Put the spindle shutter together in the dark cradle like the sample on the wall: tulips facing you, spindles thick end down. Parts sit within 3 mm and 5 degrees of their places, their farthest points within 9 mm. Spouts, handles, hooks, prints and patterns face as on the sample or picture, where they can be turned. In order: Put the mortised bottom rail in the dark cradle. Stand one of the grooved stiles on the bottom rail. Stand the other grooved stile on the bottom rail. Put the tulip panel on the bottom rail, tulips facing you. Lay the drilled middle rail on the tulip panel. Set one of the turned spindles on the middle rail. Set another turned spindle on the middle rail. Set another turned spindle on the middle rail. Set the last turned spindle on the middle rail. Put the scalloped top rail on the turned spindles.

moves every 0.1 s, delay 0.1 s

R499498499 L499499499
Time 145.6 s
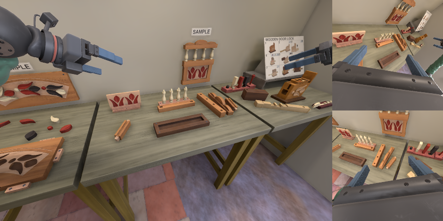C536 R624533380443555561568491572110e679604277 L453529352556549567583461460110e325578294

R499497499 L499497499
R499494498e500495500 L499494499e501497501
R499489498e500490500 L499489498e501493501
R499483498e500485500 L499484498e501488501
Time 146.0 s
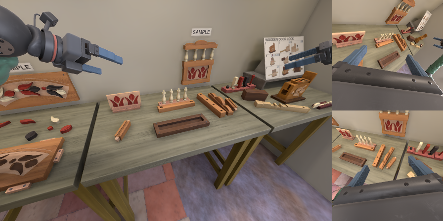C536 R624533380443555561568491572110e679604277 L453529352556549567583461460110e325579294

R499480499e500480501 L499480498e501484501
R499476499e501476501 L499476499e502480502
R499472499e502473501 L499473499e502478504
R499472498e502473501 L499473499e502479504
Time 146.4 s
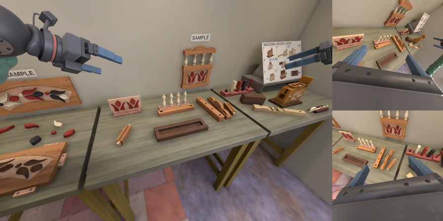C536 R624532380443555561568491572110e679605277 L453528352556549567583461460110e325579294

R499475498e501476500 L499477499e502481502
R499475498e501476500 L499476499e502480502
R499477499e500478501 L499478498e501482501
R499477499e500478501 L499478498e501482501
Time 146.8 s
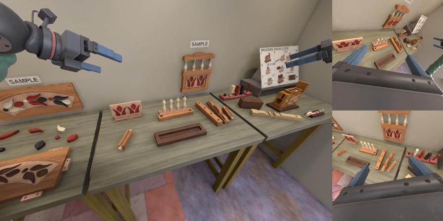C536 R624531380443555561568491572110e680603277 L453527352556549567583461460110e325578295

R499477499e500478500 L499478499e501481501
R499475498e501476500 L499476499e501480501
R499477498e500477500 L499477498e501480501
R499477498e500478500 L499477498e501481501
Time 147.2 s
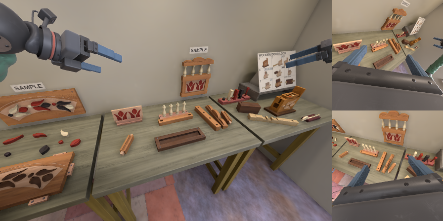C536 R624531380443555561568491572110e680603277 L453527352556549567583461460110e325578294

R499476499e500477501 L499477499e501481501
R499475499e501475501 L499476499e501480502
R499477498e501477500 L499478499e501481501
R499477498e500478500 L499478498e502482502
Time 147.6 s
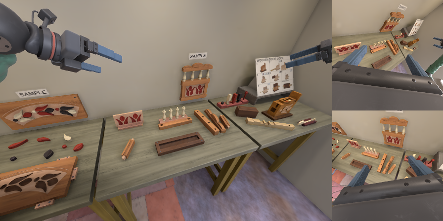C536 R624531380443555561568491572110e680603277 L453527352556549567583461460110e325578294

R499475498e500476501 L499475498e502480502
R499476499e500476501 L499476498e501480501
R499477498e500477500 L498478499e501481501
R499475499e501475501 L498476499e502480502
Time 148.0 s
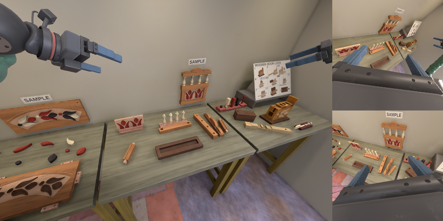C536 R624531380443555561568491572110e680604277 L453528352556549567583461460110e325578294

R499476498e501476501 L499476499e502481502
R499478498e500478501 L499479498e501482501
R499478498e500478500 L499479498e501482501
R499479499e499479500 L499480498e501482500
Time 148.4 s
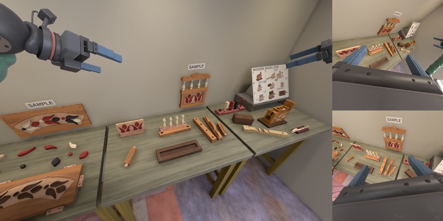C536 R624531380443555561568491572110e680604277 L453528352556549567583461460110e325578294

R498483498e498483500 L499483498e501485499
R498489498e499489500 L499489499e501491500
R499494499 L499494499
L499497499
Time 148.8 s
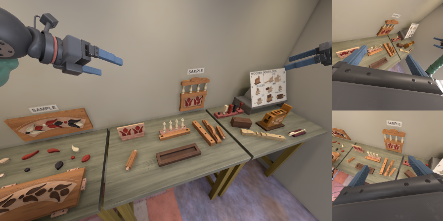C536 R624533380443555561568491572110e679605277 L453530352556549567583461460110e324578293

hold
hold
hold
hold
R497498499
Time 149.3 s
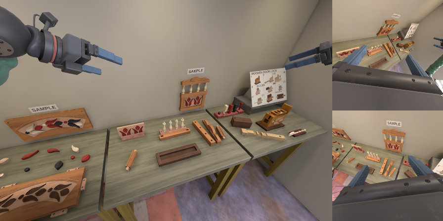C536 R624533380443555561568491572110e679604277 L453529352556549567583461460110e324578293

R495499501500499500500
R492500503500498500500
R489501505500497499500
R485503508500496499500e499495508
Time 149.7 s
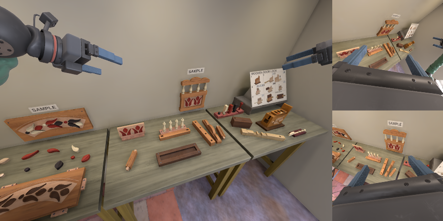C536 R622533382442555559567491574110e679603277 L453529352556549567583461460110e325578293

R481504510500495499500
R478506511500494500500
R476507512500494499500
R474509514500493499500
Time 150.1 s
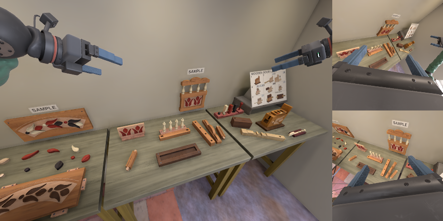C536 R615537386438556555561491579110e679601280 L453529352556549567583461460110e325578293

R472510515500493500500
R469513516500492500500e498492514
R468515515500492499500e499489513
R469516514500492499500e499488513
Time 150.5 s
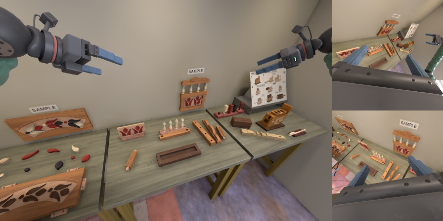C536 R603542394433557547552491585110e679598284 L453529352556549567583461460110e325578293

R468518515500492500500e498488514
R468520514499492500500e498488514
R469523514499493500500e497488515
R471525513499493500500e498489513
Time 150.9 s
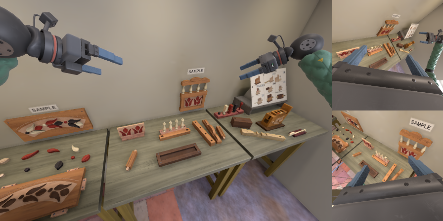C536 R590551400429558538542492590110e679592288 L453529352556549567583461460110e325578293

R473526512499494499500e497489514
R475527510499494499500e497489513
R477530510499495500500e497489512
R480531509498496500500e498491510
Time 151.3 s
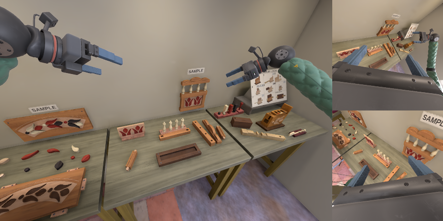C536 R578565406426560530532493594110e680584292 L453529352556549567583461460110e325578293

R484531508498496500500e498490510
R486532507499497499500e498491509
R489533506499497499500e498492508
R492532504498498499500e498491508
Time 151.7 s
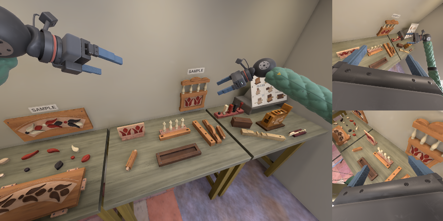C536 R572578410425561525528495596110e680580294 L453529352556549567583461460110e325578293

R495531504e498492507
R497531503499500499500e499493505
R498530502499499500500e498495506
R501528501498500499500e498495506
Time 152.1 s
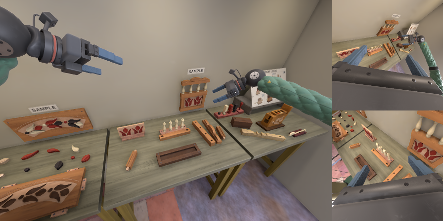C536 R571592412425562522527497596110e680575294 L453529352556549567583461460110e325578293

R502527501e498494506
R503523501e499495504
R504521500499501499500e498497505
R504518499e498498505
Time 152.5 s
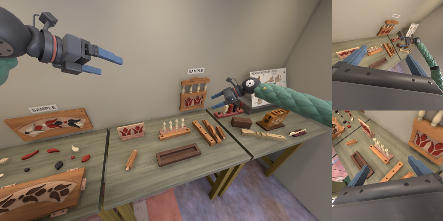C536 R572603413425563521527499596110e681571294 L453529352556549567583461460110e325578293

R504515499e498498505
R503512499e498499505
R503510498500501499500e498500504
R502506498e497500506
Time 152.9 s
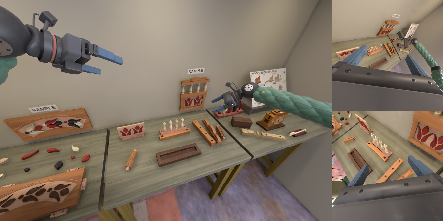C536 R574610413426564521527500596110e681569294 L453529352556549567583461460110e325578293

R501503498
hold
R499498499
hold
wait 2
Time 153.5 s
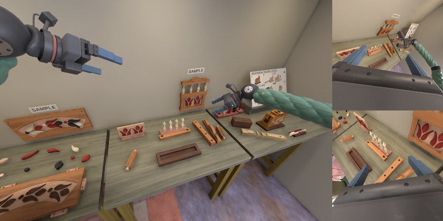C536 R574612413427564522528500596110e682569293 L453529352556549567583461460110e325578293

hold
R498497498
hold
R499497498
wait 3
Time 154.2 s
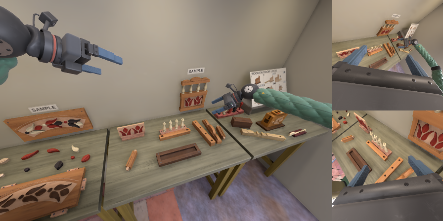C536 R574612413427564522528500596110e682568293 L453529352556549567583461460110e325578293

L499499499
L502501502500501500500
L506504507500502500500e505503506
L512507513501503501500e506502509
L517511519501504501500e510501513
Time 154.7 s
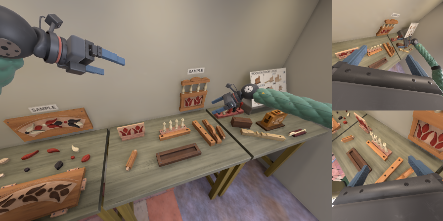C536 R574612413427564522528500596110e682568293 L456531355557549566582461458110e326578295

L522517524501505502500e511505516
L527523528501505502500e514504519
L531527530502506503500e516503521
L534533532502507504500e517503522
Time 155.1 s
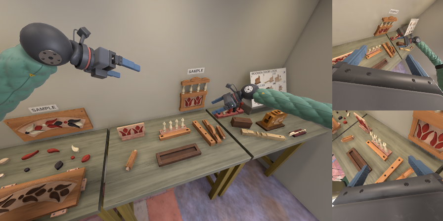C536 R574612413427564522528500596110e682568293 L467541367560550562580465451110e331578302

L537539533503508505500e519502523
L540545533503508505500e522501525
L541551532504508506500e522501525
L541557529505509508500e522499525
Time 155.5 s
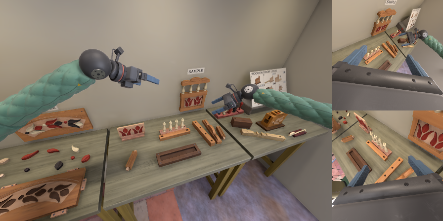C536 R574612412427564522528500596110e682568293 L482557380563552558576472442110e337578309

L540562526505509509500e523499525
L537564523505509509500e524499524
L534566519506510509500e525498523
L529563514506510509500e524499521
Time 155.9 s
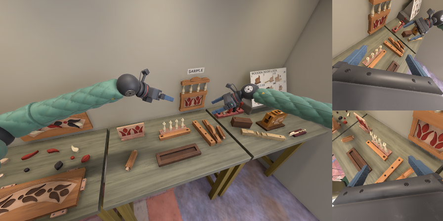C537 R574612412427564522528500596110e681568292 L498583391563556553571486431110e346577319

L524563511506509510500e523498520
L519558508506508509500e521496518
L514551505505508508500e518497515
L510545503504507507500e516497513
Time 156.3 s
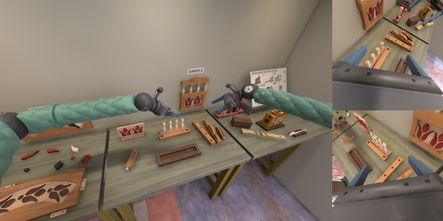C537 R574612412427564522528500596110e681568292 L508609396563560550562501421110e354575326

L507536502504506506500e516497512
L505528500503505505500e513497510
L502519499502503504500e509499507
L501508499e506499505
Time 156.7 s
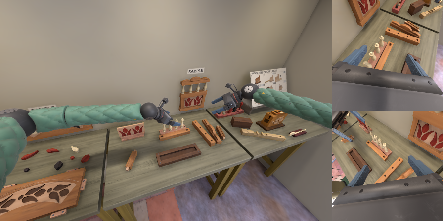C537 R574612412427564522528500596110e681568292 L511624397561563547554510417110e358574330

Le505499504
hold
hold
L499499498500501500500
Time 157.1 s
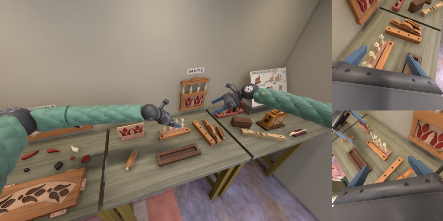C537 R574612412427564522528500596110e681568292 L512625397561563548554511417110e359574331

hold
L499501499500500500460
L501506499500500500460
L503515499500500500460
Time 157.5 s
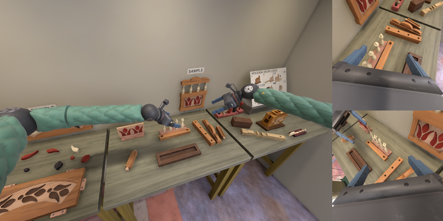C537 R574612412427564522528500596110e681568292 L512626397561564547554511416110e359574331

L505525500500500500460
L506533501500500500476e514525504
L507537501e515525504
L508538502e515527503
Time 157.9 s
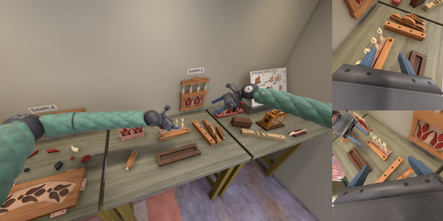C537 R574612412427564522528500596110e681568292 L514638398561564547553510416062e362581331

L506535502e513524502
L504529504e513518503
L503521504
L502516503
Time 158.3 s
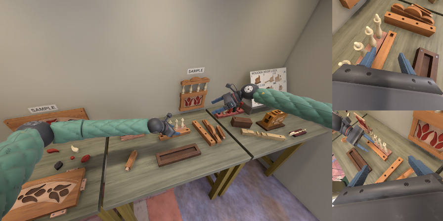C537 R574612412427564522528500596110e681568292 L517652400561564547553510416062e366591331

L500509503
L499504502
L499501500
hold
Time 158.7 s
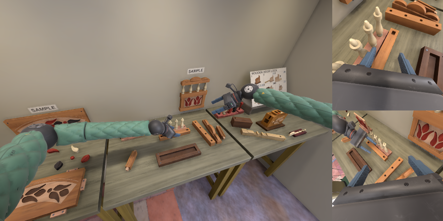C537 R574612412427564522528500596110e681568292 L517656401561564547553510416062e368594331

hold
hold
hold
L499498499
L498497498
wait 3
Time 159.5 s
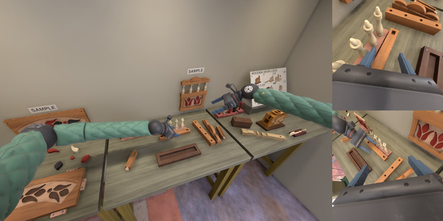C537 R574612412427564522528500596110e681568292 L517656401561564547553510416062e367594331

R502503497499502500460 L502504500
R506509496499504500460 L504509502
R509513495500508499460 L505512503
R510515495500512498500 L504510504
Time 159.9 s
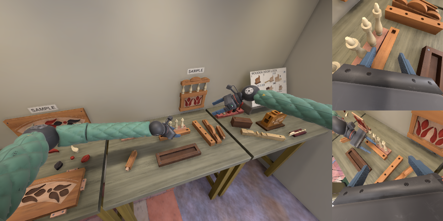C537 R575614411427564524532501595110e682568291 L518659402561564547553510416062e369596331

R510516495499516498500 L503507502e510503505
R511517496499518498500 L501505500e508500505
R512518495499519498460 L500502497500502500500
R513517495499518498473 L500499494499504499500
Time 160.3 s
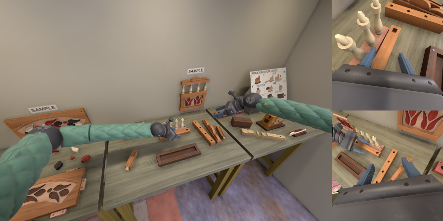C537 R580622410437567539553500585065e684566285 L519662403561564547553510416062e371597332

R512518495499518498500 L500497491498507498500
R512519495498519498500 L499498489496510498500
R513519495498519498500 L499498489495511498500
R513518495499519499500 L499497489495511498500
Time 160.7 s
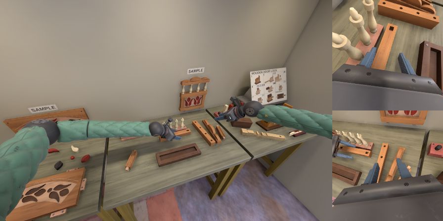C537 R586631408451569553574501567049e686565280 L519662400568564537543506410062e370590334

R513518495499518499500 L499498490496510498500e517449520
R513519495498518499500 L498498493498507499500e518452518
R513519495498519498500 L499500495499504500500e516469513
R512519495498519498500 L499502496499502500460e514486509
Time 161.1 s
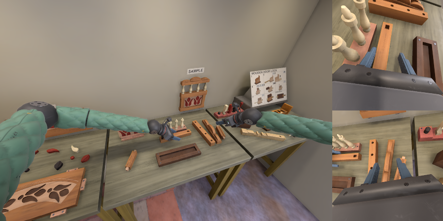C537 R592639407467571562589501546049e687566278 L519662397573564526532501405062e373573340

R511519495498519499500 L499502497499500500460e510493506
R511519496498519499500 L500500497500500500460e508495505
R511518497499518499500 L501499497500500500460
R510517497499516500500 L501499497500500500490
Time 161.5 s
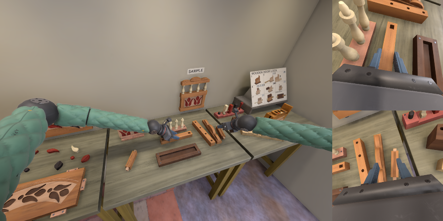C537 R597648405486573566598500520049e686569279 L519663397573564524532500405033e374569341

R507516498499512500500 L500499497500500500490
R505515499499508499500 L500498497500500500490
R503511499499504499500 L500493493
R501507500 L500487488
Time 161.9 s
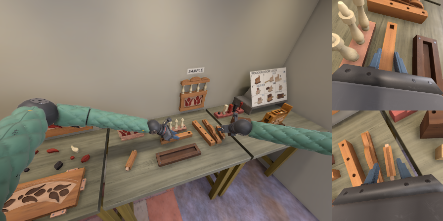C537 R600655405497574567600500505049e685572282 L519663397573564524532500405033e374570341

L500483480
R499499499 L501481472500501499500
L500481463e489507492
L500482458500501500500e486509490
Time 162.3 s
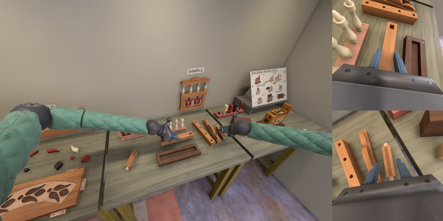C537 R600657405497575566600500504049e685573282 L519656388573564524531500405033e369572337

L501485456500501500500e487512490
L501488458e489512491
L500492463500501500500
L500496470
